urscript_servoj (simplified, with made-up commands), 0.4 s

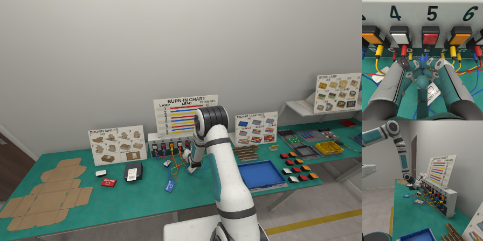R joints -3 52 119 2 -40 144, 653 22 147, 75 1 -66, -53 -59 -61, 15, tips 0 -17 147, 16 -5 147, 6 6 143, 12 -17 93, -7 -4 143. Torso joints 834. Base. Camera 28 174 1010, 76 -12 -64, -16 -99 0
servoj([-0.0472, 0.9083, 2.0792, 0.0429, -0.7009, 2.5051])
rq_move(231)
set_thumb([0.000, -0.017, 0.147])
set_index([0.016, -0.005, 0.147])
set_middle([0.006, 0.006, 0.143])
set_ring([0.012, -0.017, 0.093])
set_little([-0.007, -0.004, 0.143])
set_torso([0.834])
set_base([0.000, 0.000, 0.0000])

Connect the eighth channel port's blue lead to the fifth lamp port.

servoj([-0.0427, 0.9088, 2.0691, 0.0489, -0.6840, 2.5030])
rq_move(236)
set_thumb([0.000, -0.017, 0.146])
set_index([0.015, -0.005, 0.146])
set_middle([-0.003, -0.002, 0.135])
set_ring([0.013, -0.017, 0.093])
set_little([0.004, 0.002, 0.134])
set_base([0.000, 0.000, 0.0001])
